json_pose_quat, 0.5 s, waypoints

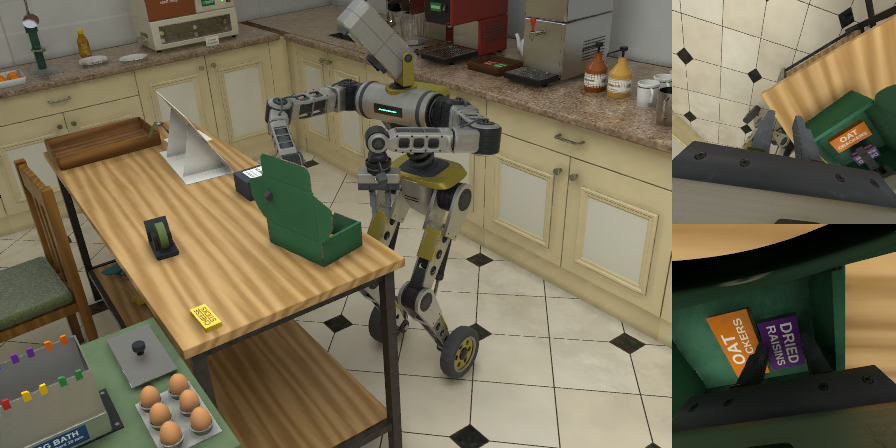R 512 -43 842, 0 0 -100, -4 -100 0, 45. L 468 259 963, 1 0 -100, 54 -84 0, 26. Base. Camera 1684 1322 1781, -62 -63 -46, -68 73 -8
{"right": {"position": [0.512, -0.043, 0.842], "rotation": [0.002, -1.000, 0.019, -0.001], "gripper": 0.045}, "left": {"position": [0.468, 0.259, 0.963], "rotation": [0.002, -0.959, -0.283, -0.003], "gripper": 0.026}, "base": [0.000, 0.000, 0.000]}

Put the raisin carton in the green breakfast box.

{"right": {"position": [0.511, -0.043, 0.821], "rotation": [0.002, -1.000, 0.018, -0.002], "gripper": 0.039}}
